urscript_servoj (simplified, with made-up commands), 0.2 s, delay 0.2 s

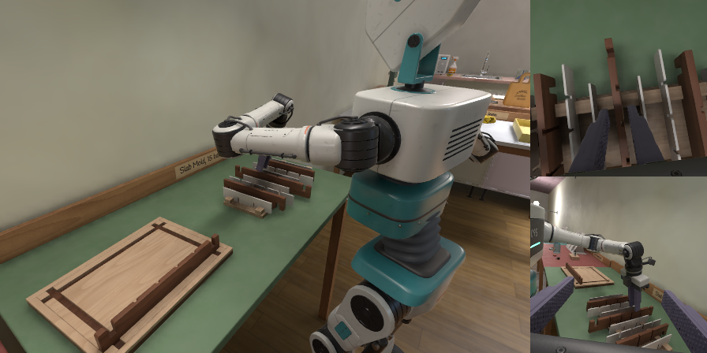R joints -19 55 44 123 -35 74 -55, 325 -237 325, 23 97 -7, 97 -23 3, 128. L joints 81 26 -79 98 -115 98 88, 522 113 90, 27 10 -96, 35 -94 0, 28. Torso joints 380. Base. Camera -266 721 538, 70 -56 -44, -61 -79 2
right: servoj([-0.3276, 0.9685, 0.7663, 2.1458, -0.6189, 1.2996, -0.9675])
right: rq_move(0)
left: servoj([1.4066, 0.4563, -1.3825, 1.7089, -1.9988, 1.7066, 1.5423])
left: rq_move(200)
set_torso([0.380])
set_base([0.000, 0.000, 0.0000])

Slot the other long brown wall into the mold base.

left: servoj([1.3447, 0.4653, -1.4181, 1.7056, -2.0611, 1.6415, 1.5580])
set_base([0.000, 0.000, 0.0002])
